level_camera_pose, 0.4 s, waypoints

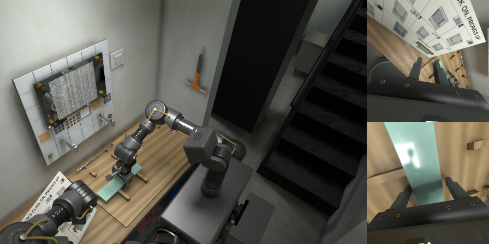R -187 1268 806, -19 97 15, -78 -24 57, 86. L -296 1048 509, -29 91 31, -14 -36 92, 30. Base. Camera 1315, 8 70 71, 99 -12 0
R453817451481597515422476557086 L426762377471591531486464592030 B500500500

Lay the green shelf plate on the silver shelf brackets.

R453817451481597515422476557056
